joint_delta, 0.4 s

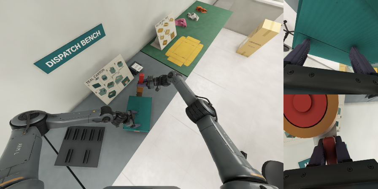R joints 60 8 -59 26 -58 37 13, 640 19 261, 10 94 -32, -99 13 5, 26. L joints 63 41 -107 109 -28 -21 66, 379 42 152, 16 -51 -85, 96 29 0, 94. Torso joints 674. Base. Head 0 64. Camera 222 0 916, 44 0 -90, 0 -100 0

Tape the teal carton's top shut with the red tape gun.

R394565640702475353495474 L496497497495502497498500 B500500500
